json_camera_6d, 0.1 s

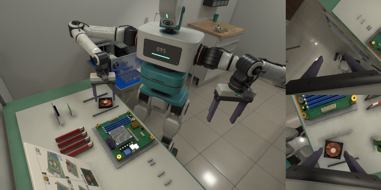R -222 21 988, -7 78 62, -98 7 -19, 90. L 333 103 716, -7 78 62, -100 -7 -2, 90. Base. Camera 703, 7 -78 -63
{"right": {"position": [-0.222, 0.021, 0.988], "rotation": [0.194, 0.621, -0.760, -0.979, 0.069, -0.194], "gripper": 0.090}, "left": {"position": [0.333, 0.103, 0.716], "rotation": [-0.033, 0.623, -0.782, -0.997, -0.074, -0.017], "gripper": 0.090}, "base": [0.000, 0.000, 0.000]}

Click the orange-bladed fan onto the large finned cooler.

{"right": {"position": [-0.222, 0.023, 0.989], "rotation": [0.195, 0.621, -0.759, -0.979, 0.070, -0.194], "gripper": 0.090}, "left": {"position": [0.333, 0.103, 0.716], "rotation": [-0.033, 0.623, -0.782, -0.997, -0.074, -0.017], "gripper": 0.090}, "base": [0.000, 0.000, 0.000]}
